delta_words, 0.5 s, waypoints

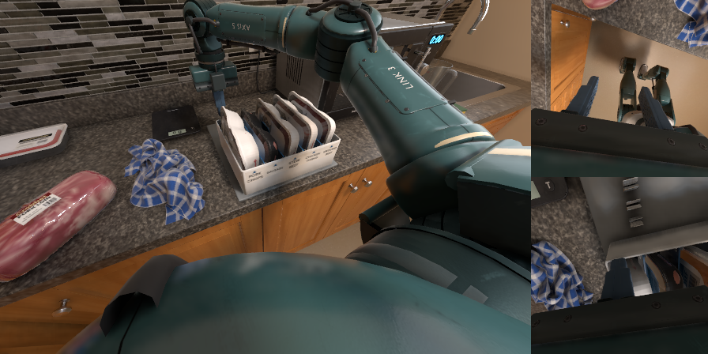R -132 269 498, 0 100 0, 91 0 42, 0. L -356 127 34, 0 100 1, 88 0 48, 59. Base. Head -29 49. Camera 1309, 0 75 66, 100 0 0

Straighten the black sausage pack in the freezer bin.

R right 21 up 74 near 17 tipaway 1 tipleft 1 open 11 L right 0 B500500500
